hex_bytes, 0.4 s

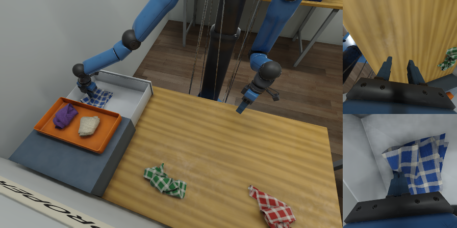R -552 830 691, -20 98 7, 93 21 -31, 3. L 321 703 474, -24 96 -15, -62 -27 -74, 43. Base. Camera 885, -3 84 54, 100 4 0

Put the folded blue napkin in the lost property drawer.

7FF7DE82282C7F780FF678008008008008008008BC800800800
